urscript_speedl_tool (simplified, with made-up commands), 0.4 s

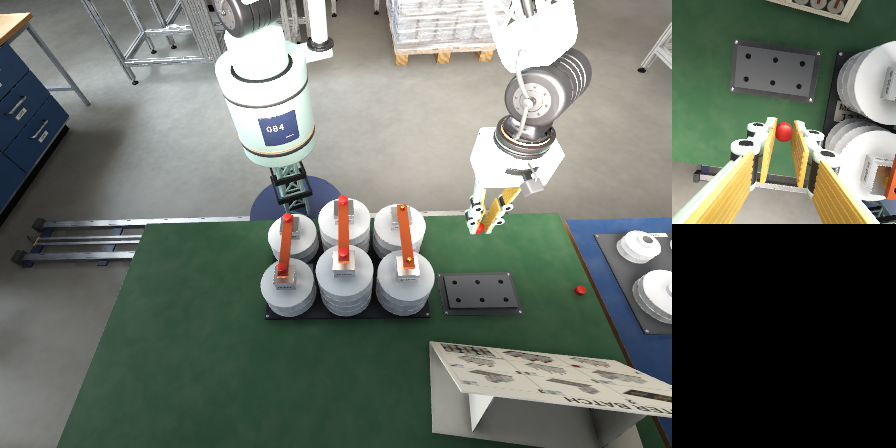R 294 641 438, 2 100 -1, -100 2 1, 21. Base. Camera 852, -5 82 57, 100 6 0

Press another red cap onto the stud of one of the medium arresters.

speedl(in_tool([0.094, 0.189, -0.097, 0.00, 0.00, 0.00]), a=5)
rq_move(254)
set_base([0.000, 0.000, 0.000])
